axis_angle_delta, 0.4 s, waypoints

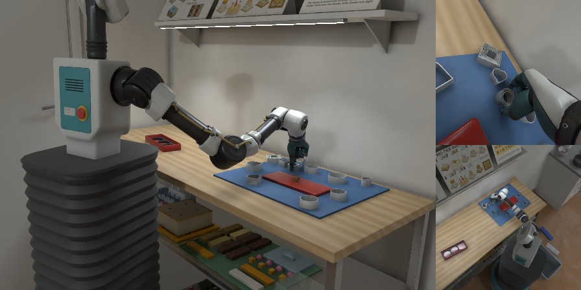R 566 -474 31, 0 0 -100, 97 22 0, 25, tips 15 19 124, 15 74 125, 6 44 67, -10 42 59, -22 40 53. Base. Camera -915 -1019 500, 83 50 -25, 52 -85 1

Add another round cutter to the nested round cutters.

rotation: 0.09 0.16 0.98 0.5; gripper: 3.1; thumb: 0.0 -0.4 0.0; index: 0.0 0.4 0.0; middle: 0.0 0.0 0.3; ring: 0.0 -0.1 0.2; little: 0.0 0.0 0.1
